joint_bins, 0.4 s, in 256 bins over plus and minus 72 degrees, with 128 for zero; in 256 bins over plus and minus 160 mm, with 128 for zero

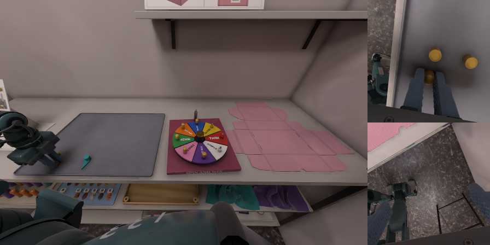R joints -6 108 18 113 -69 93 -152, 352 -398 1052, 0 0 -100, 0 -100 0, 110. L joints 99 115 -106 107 -96 84 -84, 231 577 869, 0 0 -100, 97 25 0, 14. Torso joints 360. Base. Head 16 40. Camera 111 23 1297, 74 21 -64, 27 -96 0

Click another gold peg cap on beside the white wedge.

128 128 128 128 128 128 128 255 128 128 133 129 129 132 128 0 128 128 128 128 128 128
